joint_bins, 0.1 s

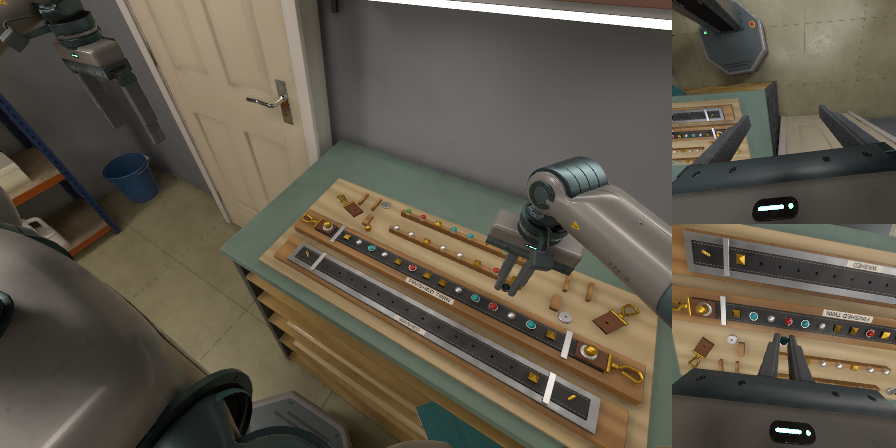R joints 79 61 -80 111 -95 92 -126, 552 -362 88, 1 0 -100, 7 100 0, 14. L joints 119 73 -84 124 -63 112 -123, 401 397 334, 0 0 -100, 0 100 0, 128. Torso joints 711. Base. Camera 118 -285 666, 54 39 -74, 51 -86 -8

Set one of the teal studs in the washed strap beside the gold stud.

126 138 129 139 128 127 129 0 128 128 128 128 128 128 128 255 128 128 128 128
